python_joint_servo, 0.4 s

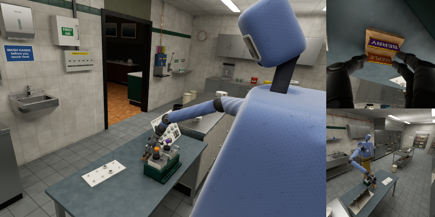R joints 73 49 -102 77 -39 1 -16, 909 -370 47, 31 29 -91, -69 73 0, 70, tips 0 -46 176, 15 52 178, -15 41 180. Torso joints 907. Base. Camera -23 534 921, 62 -71 -34, -73 -68 8
arm.servo_j([1.279, 0.848, -1.784, 1.346, -0.685, 0.019, -0.278])
arm.gripper.move(0.070)
arm.move_thumb(0.000, -0.046, 0.176)
arm.move_index(0.015, 0.052, 0.178)
arm.move_middle(-0.015, 0.041, 0.180)
torso.move(0.907)
base.move(0.000, 0.000, 0.000)

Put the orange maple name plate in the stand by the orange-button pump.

arm.servo_j([1.292, 0.857, -1.778, 1.364, -0.702, 0.016, -0.271])
arm.gripper.move(0.055)
arm.move_thumb(0.000, -0.025, 0.172)
arm.move_middle(-0.015, 0.017, 0.175)
